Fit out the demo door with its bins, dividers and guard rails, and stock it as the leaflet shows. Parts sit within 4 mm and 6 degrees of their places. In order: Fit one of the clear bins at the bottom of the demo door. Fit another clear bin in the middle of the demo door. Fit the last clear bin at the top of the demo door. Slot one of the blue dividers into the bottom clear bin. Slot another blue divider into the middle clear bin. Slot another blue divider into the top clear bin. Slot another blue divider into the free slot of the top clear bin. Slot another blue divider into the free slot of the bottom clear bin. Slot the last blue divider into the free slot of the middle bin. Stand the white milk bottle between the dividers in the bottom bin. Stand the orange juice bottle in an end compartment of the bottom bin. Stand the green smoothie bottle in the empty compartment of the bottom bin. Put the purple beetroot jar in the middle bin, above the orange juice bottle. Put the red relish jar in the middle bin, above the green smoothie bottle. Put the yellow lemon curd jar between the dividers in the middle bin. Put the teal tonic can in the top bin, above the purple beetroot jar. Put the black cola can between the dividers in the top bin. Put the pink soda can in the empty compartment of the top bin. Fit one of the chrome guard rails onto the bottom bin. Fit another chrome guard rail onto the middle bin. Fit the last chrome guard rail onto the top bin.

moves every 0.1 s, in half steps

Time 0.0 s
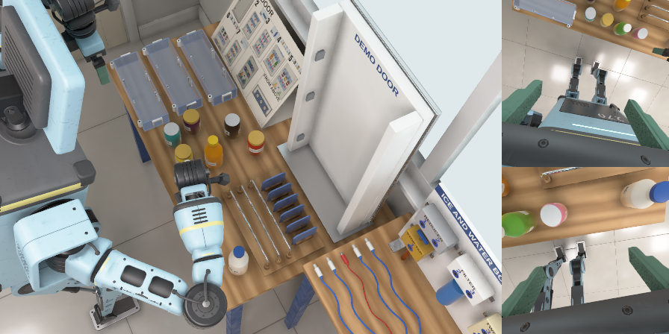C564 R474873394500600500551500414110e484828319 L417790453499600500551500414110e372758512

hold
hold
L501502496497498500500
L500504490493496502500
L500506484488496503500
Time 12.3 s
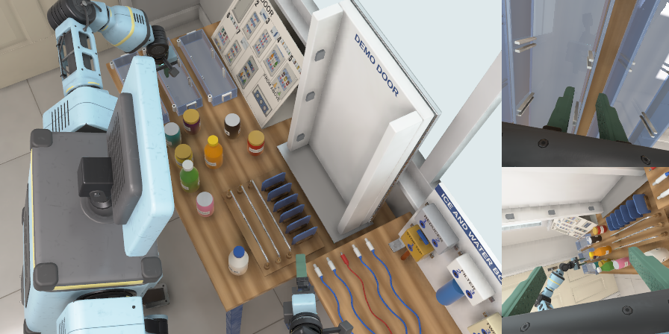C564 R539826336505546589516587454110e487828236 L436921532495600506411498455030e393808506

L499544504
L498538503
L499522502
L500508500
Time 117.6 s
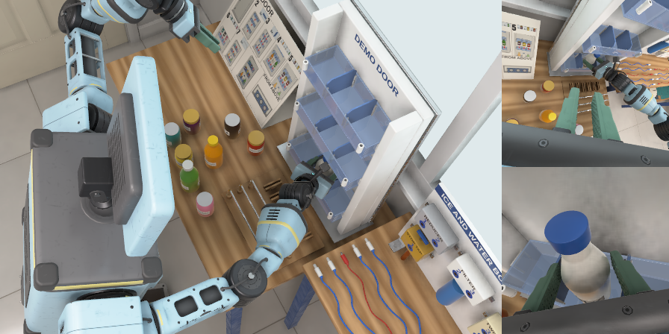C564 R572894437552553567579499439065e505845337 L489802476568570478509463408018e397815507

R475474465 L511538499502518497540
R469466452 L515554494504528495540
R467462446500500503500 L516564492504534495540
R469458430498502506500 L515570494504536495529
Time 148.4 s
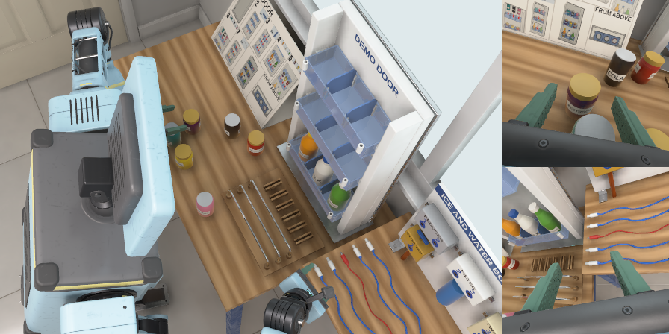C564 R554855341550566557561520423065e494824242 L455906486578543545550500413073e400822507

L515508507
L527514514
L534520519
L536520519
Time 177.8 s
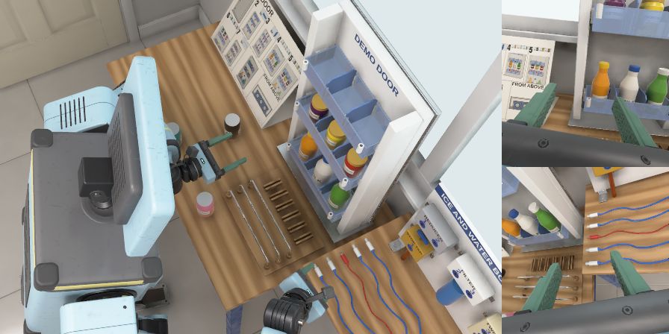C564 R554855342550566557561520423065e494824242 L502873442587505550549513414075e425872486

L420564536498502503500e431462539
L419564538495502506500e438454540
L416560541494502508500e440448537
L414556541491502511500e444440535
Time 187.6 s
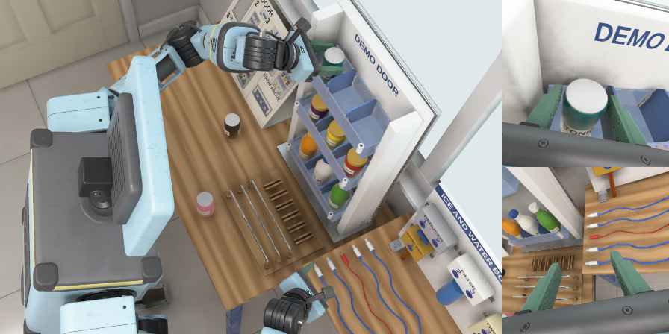C564 R554855342550566557561520423065e494824242 L561789458587543525527501404059e470812487

L479490494
L456478488
L441472484
L438474484
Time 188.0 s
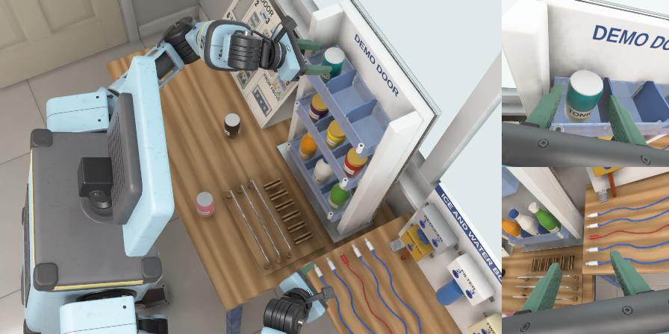C564 R554855342550566557561520423065e494824242 L551784455587543525527501404059e468810488

L442488490500504503500
L445508495499506504500
L444534507499508507500
L439556516499512507516
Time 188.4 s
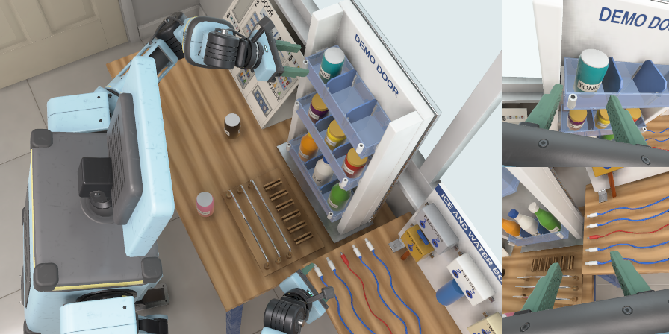C564 R554855341550566557561520423065e494824242 L538788455586546520522502402060e462812493

L441574522499512507500e418538552
L446584526499512507500
L450590527499510507500
L455592528498510506500
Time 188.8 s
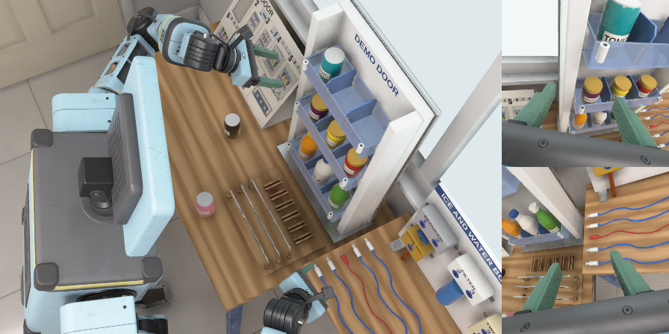C564 R554855342550566557561520423065e494824242 L526807461586550513514502401075e442820504

L459594529498508506500
L460594527501508506500
L462596529501508506500
L464594530499506504500
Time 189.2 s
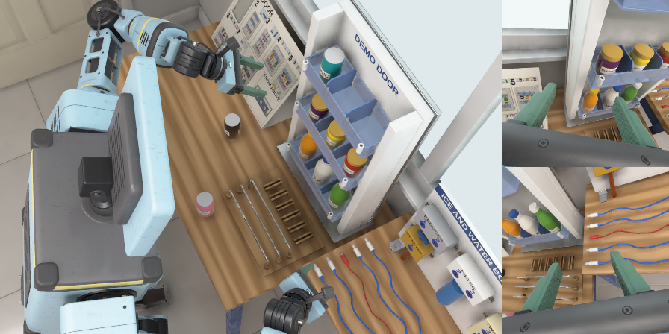C564 R554855342550566557561520423065e494824242 L517828468584553508508502400075e415819509

L463596527498504506500
L465596525499504504500
L466598527499504504500
L466598527499502504500e459474491
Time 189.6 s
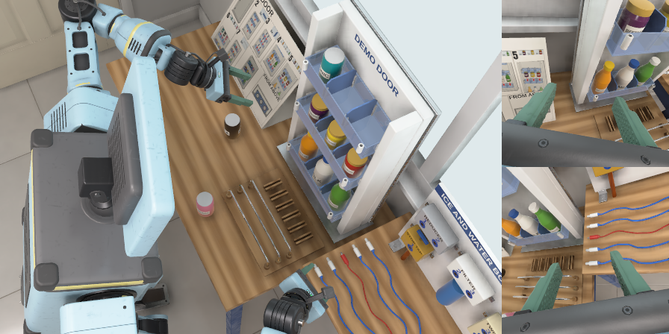C564 R554855341550566557561520423065e494824242 L509850474582556505505501400075e397807507

L466596527
L467596525499500504500
L466598524
L466600524500498503500
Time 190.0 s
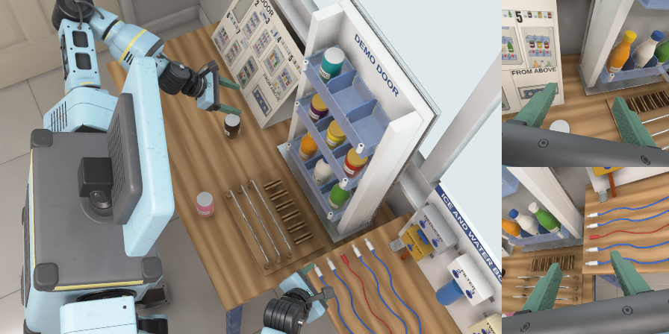C564 R554855341550566557561520423065e494824242 L503868478581558505505501400075e393806506

L465598521500496503500
L465598521499494504500
L465598521
L466596517499496502500
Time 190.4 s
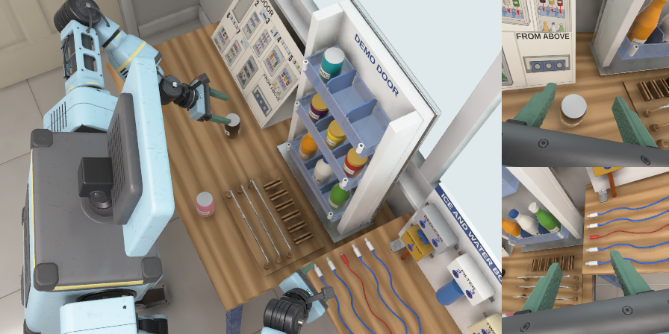C564 R554855342550566557561520423065e494824242 L494893484580560507509500400075e395811506

L470580512499496504500
L475560509
L486532504
L496510502
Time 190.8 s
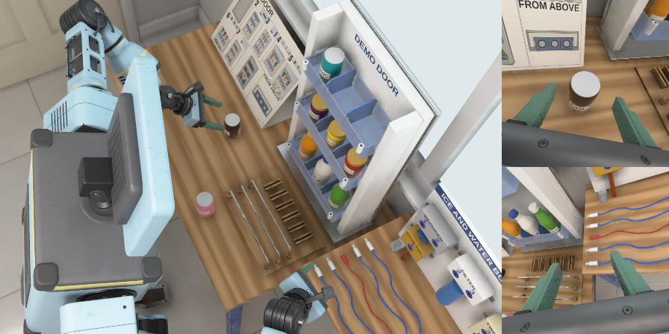C564 R554855342550566557561520423065e494824242 L489904485579561508510500401075e398816507

hold
hold
L514512501
L529526502
L534532502
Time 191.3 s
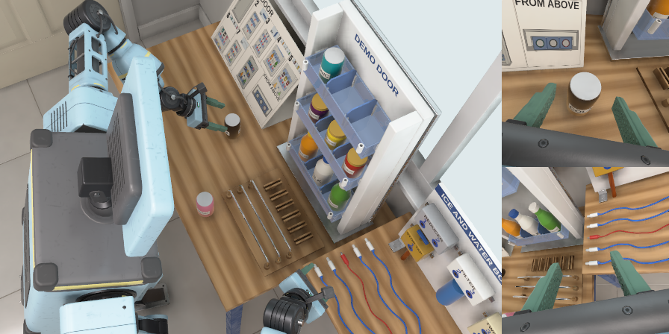C564 R554855341550566557561520423065e494824242 L492907485579561508510500401075e401819508

L535534505500498500500
L533532503
L529528502
L519516502
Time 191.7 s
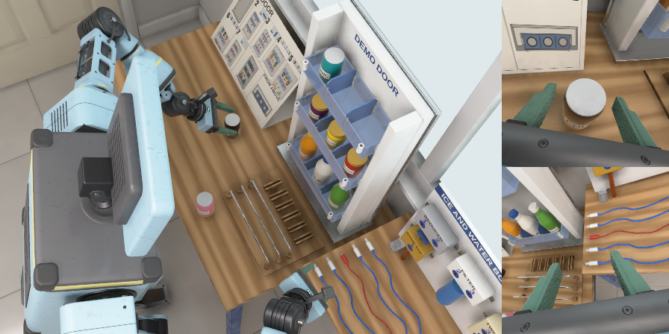C564 R554855342550566557561520423065e494824242 L500914486579561509511500401075e408826508

hold
hold
L497500500500500500460
L499500502500500500460
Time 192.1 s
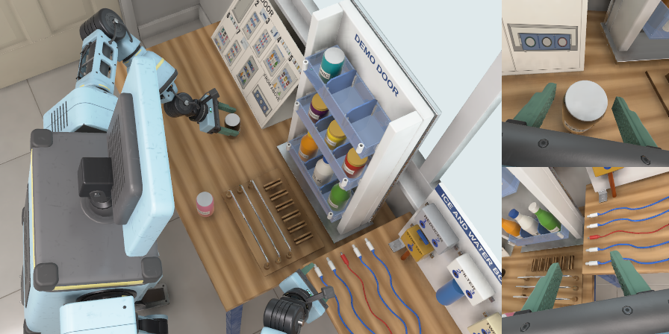C564 R554855342550566557561520423065e494824242 L500914486579561509511500401070e408827508

L500500500500500500460
L500500500500500500460
L500500500500500500490
L500500500500500500490
L500500500500500500490
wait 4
L501478498
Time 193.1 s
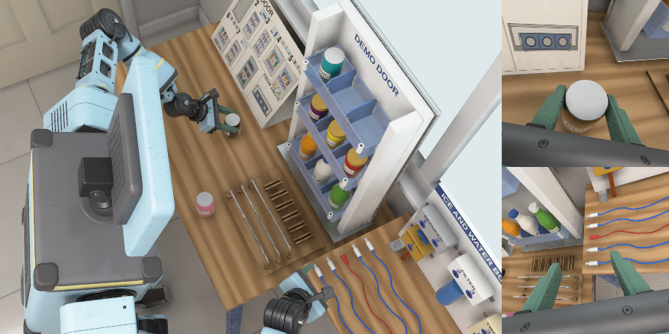C564 R554855342550566557561520423065e494824242 L500915486579561509511500401051e408827508

L504454498500498500500
L513428490500496500500
L522408479500494500500
L529402470500494500500
